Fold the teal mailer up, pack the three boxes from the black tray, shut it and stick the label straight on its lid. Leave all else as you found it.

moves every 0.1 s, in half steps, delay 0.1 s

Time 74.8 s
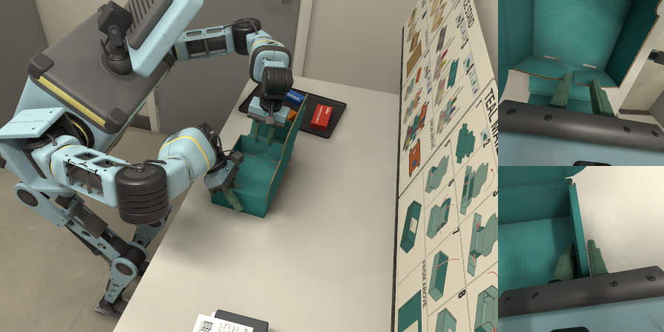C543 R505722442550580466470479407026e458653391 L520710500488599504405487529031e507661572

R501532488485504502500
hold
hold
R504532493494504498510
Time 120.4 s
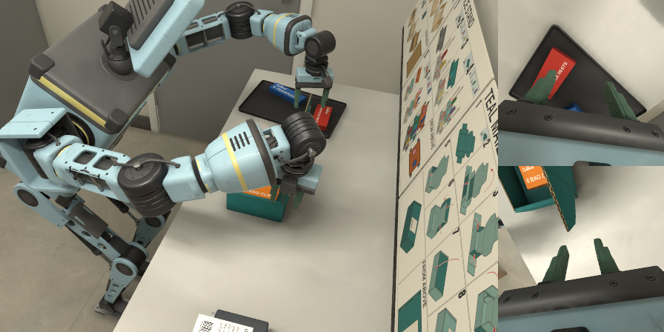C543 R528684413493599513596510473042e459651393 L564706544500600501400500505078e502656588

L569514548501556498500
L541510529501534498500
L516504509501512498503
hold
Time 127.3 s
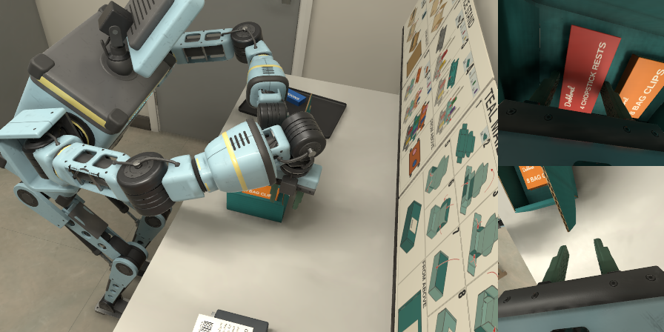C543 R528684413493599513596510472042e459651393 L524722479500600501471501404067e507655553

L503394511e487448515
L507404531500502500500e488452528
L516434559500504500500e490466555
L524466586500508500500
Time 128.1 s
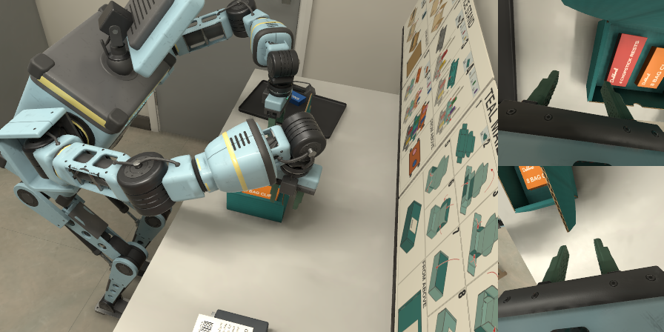C543 R528684413493599513596510473042e459651393 L532700508500600501462501408070e502646579

L524498601500510500500
L524504603500510500500
L522508602502512501500e472518573
L519512604502514501500e467512569
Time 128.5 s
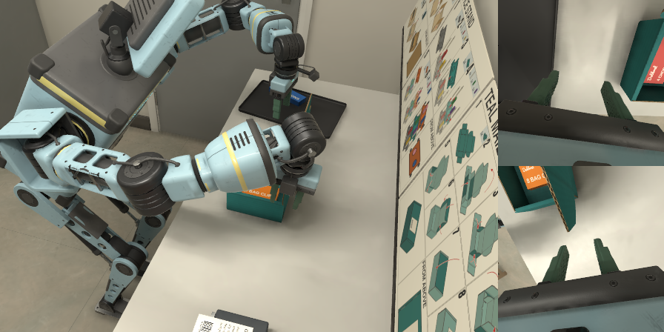C543 R528684413493599513596510473042e459651393 L537700531500600501454501411070e497650597

L519514604500514500500
L520514602500514500500
L517514603500514500500
L518514601501512498500
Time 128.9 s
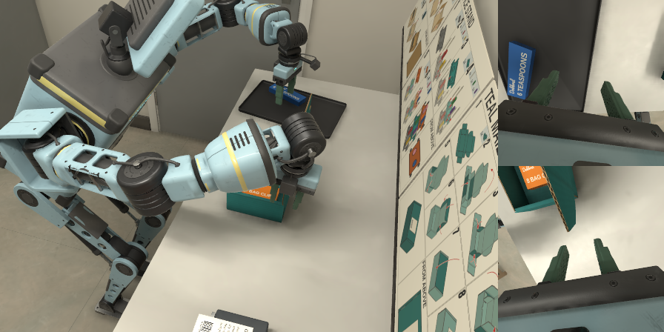C543 R528684413493599513596510473042e459651393 L541703554500600500444500417070e489655611

L519514604501512498500e464514546
L519514604502514501500
L518512601502514501500
L516514594500514500500
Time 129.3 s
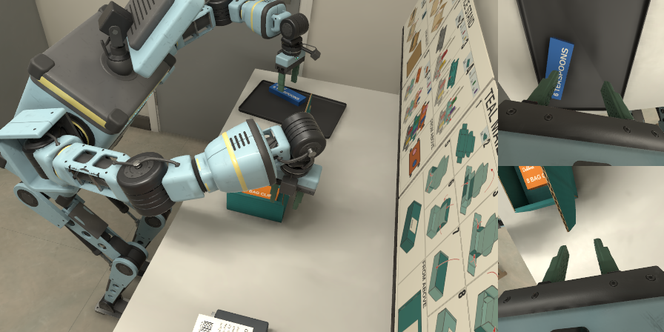C543 R528684413493599513596510473042e459651393 L544706574500600501437501422070e483657618

L510508559
L504502520
hold
hold
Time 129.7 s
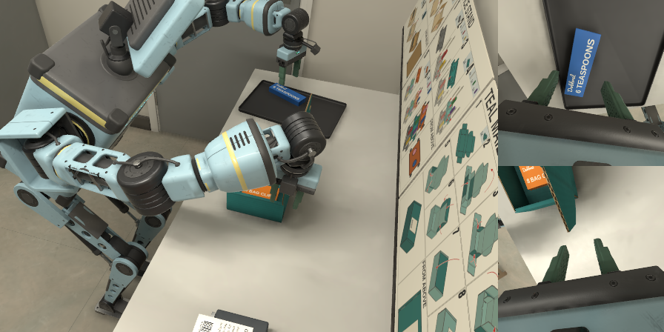C543 R528684412493599513596510473042e459651393 L546707585500600500433500425070e479660622

hold
hold
L507538498500500500491
L514572496
L511578499e507516496
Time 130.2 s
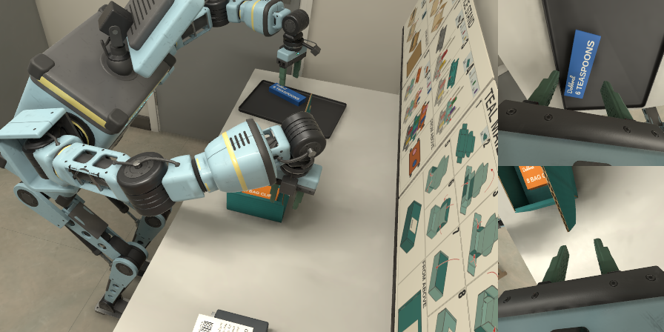C543 R528684412493599513596510473042e459651393 L547713585500600501433501425061e480663622

L504560499e502512501
L500532500e500504500
Le499504502
L500500500
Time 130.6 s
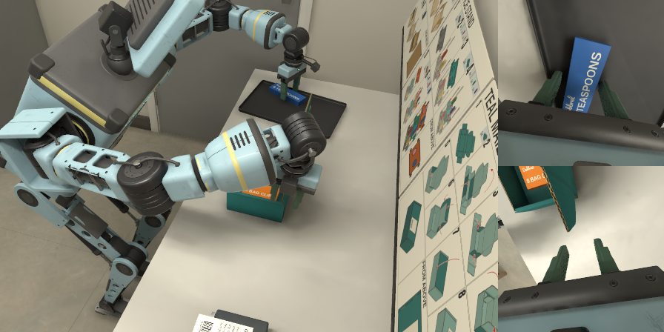C543 R528684413493599513596510473042e459651393 L548724585500600501433501425061e481664622

hold
hold
L500500500500498500472
hold
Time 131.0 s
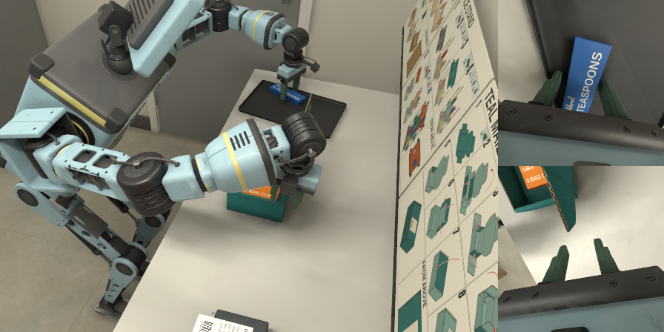C543 R528684413493599513596510473042e459650393 L548724585500600501433501425058e481665622

hold
hold
hold
hold
L500454500
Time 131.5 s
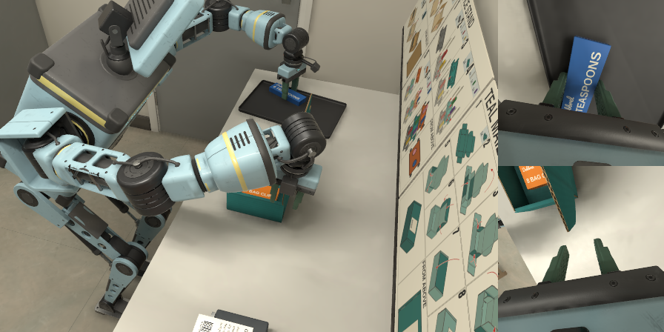C543 R528684413493599513596510473042e459650393 L548724585500600501434501425044e481665622

L499410496500502500500
L495396482500508500500e505464489
L492408464502516501500e512460481
L488440436502528501500
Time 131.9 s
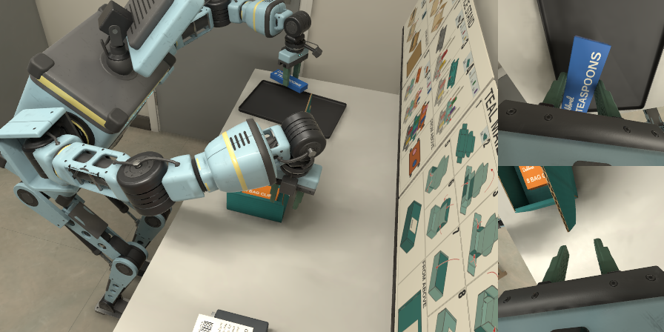C543 R528684413493599513596510472042e459651393 L547704581500600501429501429044e481658620

L483472409500538500500
L480490398500544500500
L479496396500544500500e533484458
L479498396500544500500e532482455
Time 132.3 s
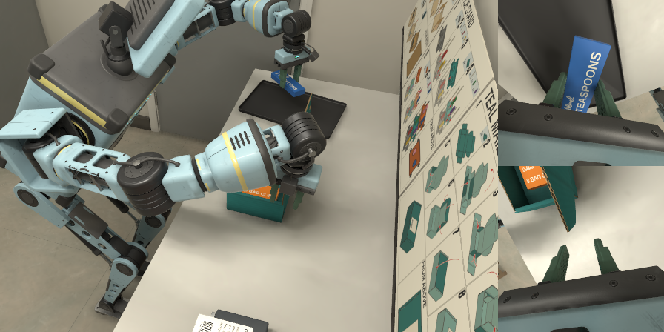C543 R528684413493599513596510473042e459651393 L543700559501600501411501454044e488654612

L479498396500544500500e534484449
L479500396499544502500e535488444
L480500398499544502500e535488439
L478500398500540500500e531486436
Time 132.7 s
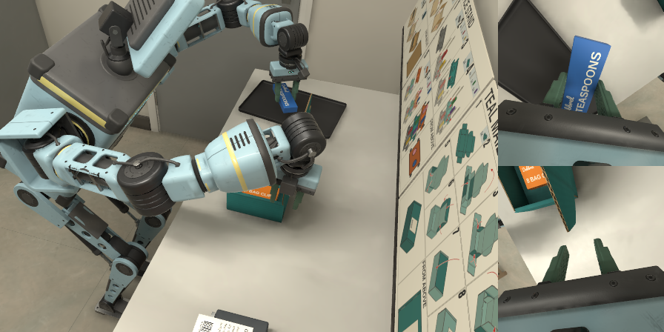C543 R528684413493599513596510473042e459651393 L539700539500600501402500483044e494652603

L476502397500532500500e531490432
L474504396500524500500e530494426
L474504398500520500500e524490426
L473506400500516500500e521492423
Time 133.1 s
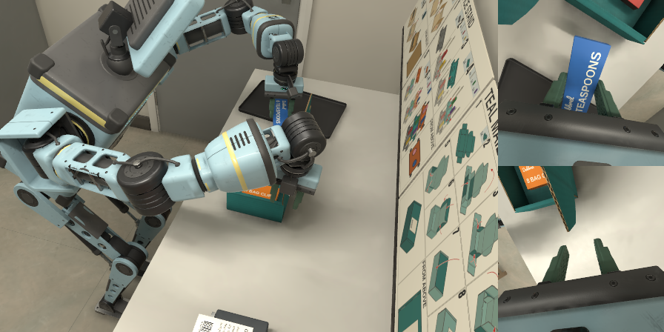C543 R528684413493599513596510473042e459650393 L534701516500600501400500506044e501650587

L471506400498514499500e518494420
L471506400498514499500
L471506400500514500500
L472506398500514500500
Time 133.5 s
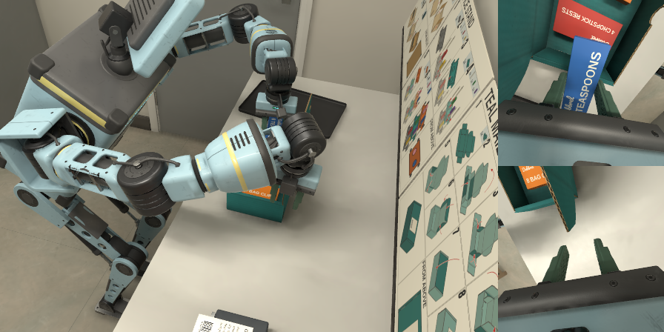C543 R528684413493599513596510473042e459651393 L527702491500600501402500518044e505649564

L472506398500514500500e499500406
L471506400500514500500e491498410
L473506407498512499500e489502411
L484504443498508499500
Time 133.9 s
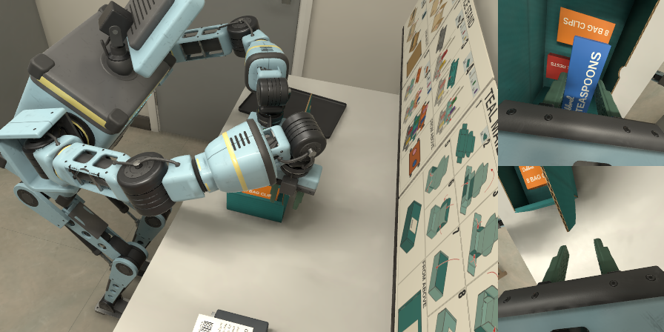C543 R528684412493599513596510473042e459651393 L521704469500600501404500528044e504649543

hold
hold
hold
L507498498500498500500
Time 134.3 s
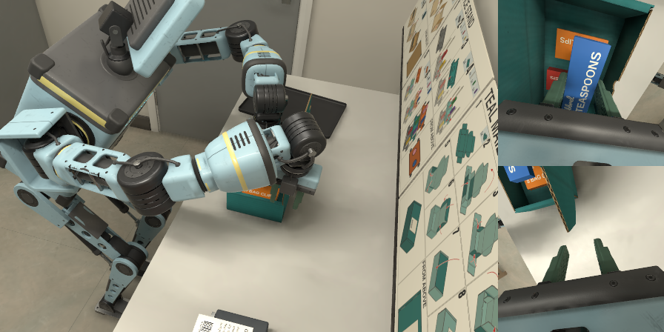C543 R528684413493599513596510473042e459651393 L520704467501600500405500530044e504649542

L514502496500496500500
L511526497
L504550499
L502558501
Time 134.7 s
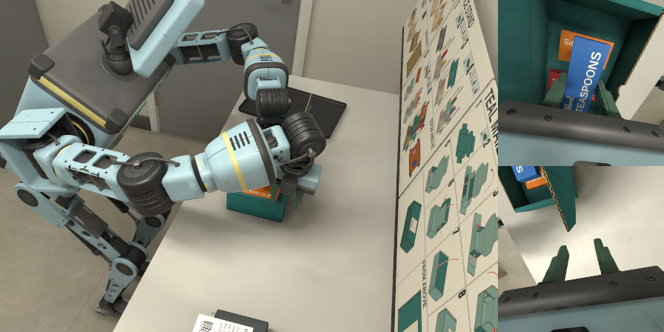C543 R528684413493599513596510473042e459651393 L522710466500600501404500528044e504653541

L502556501
L500546500e504520499
L500534500e501508496
L498518499e501504498
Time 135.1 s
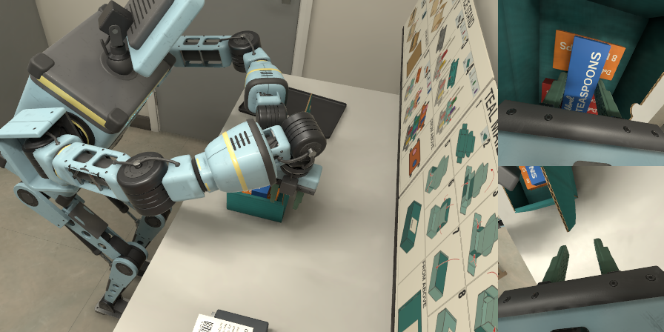C543 R528684413493599513596510472042e459650393 L523719466501600501404501528044e505657541

L498514499500500500511
L498514499499500502500
hold
hold
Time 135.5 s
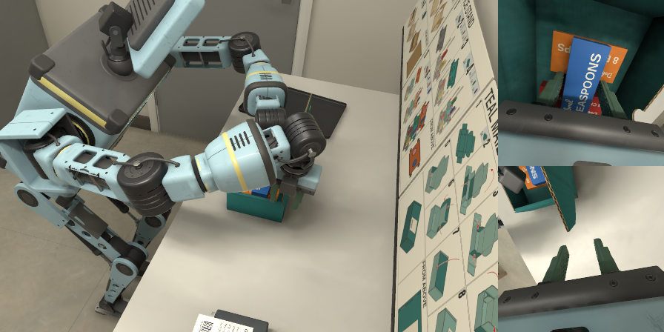C543 R528684413493599513596510473042e459651393 L522721466501600501404500528055e505658540

hold
hold
L495454503
L491410508498500501500
L497402524491500503500
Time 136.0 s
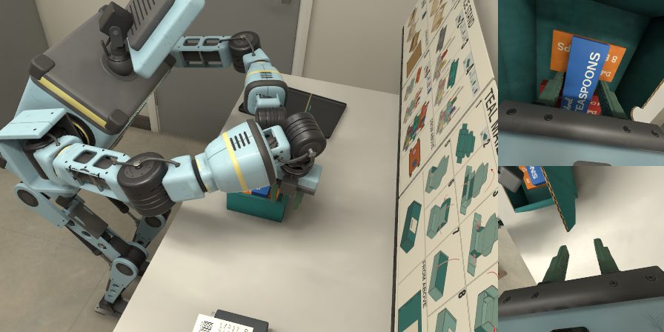C543 R528684412493599513596510473042e459651393 L522714466500600500404500528055e505654542

L507420548482500505497e504468578
L517444568472500509500e507486611
L524464580467500511496
L525474585465500513500
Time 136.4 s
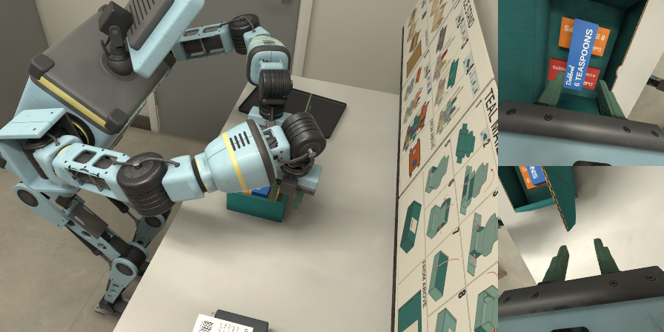C543 R528684413493599513596510473042e459651393 L524698478496599484404500528049e506651564

L527474585465500513496
L527472585465500513500e478532617
L526472587463500512497
L527472585463500512500
